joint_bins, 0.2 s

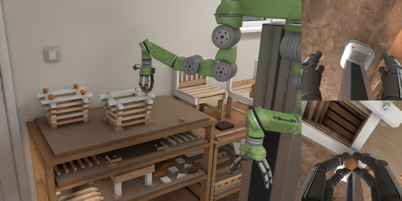R joints 64 -2 82 30 126 140 -151, 284 -617 241, 0 0 -100, -84 -54 0, 6, tips 19 -12 145, 18 10 146, -18 9 146, -18 -10 146. L joints -2 -34 13 128 128 138 -120, 264 190 89, 0 0 -100, 35 -94 0, 126, tips 18 74 147, 18 -74 147, -18 -74 147, -18 74 147. Torso joints 785. Base. Camera 1137 894 770, -48 -82 -33, -86 50 1

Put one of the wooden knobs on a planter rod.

128 128 126 128 131 124 131 0 128 128 128 128 128 128 128 128 128 128 128 128 128 128 128 128 127 129 128 255 128 128 128 128 128 128 128 128 128 128 128 128 127 128 128 128
